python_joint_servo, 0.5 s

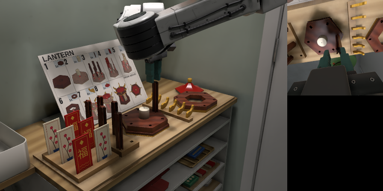R joints -56 70 92 107 -70 -94 -50, 743 -1 179, 0 0 -100, 1 -100 0, 27. Torso joints 523. Base. Camera 92 784 527, 62 -69 -38, -75 -66 -1
arm.servo_j([-0.986, 1.221, 1.610, 1.862, -1.223, -1.633, -0.879])
arm.gripper.move(0.027)
torso.move(0.523)
base.move(0.000, 0.000, 0.000)

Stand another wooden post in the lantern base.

arm.servo_j([-1.237, 1.278, 1.617, 1.800, -1.277, -1.594, -0.563])
arm.gripper.move(0.030)
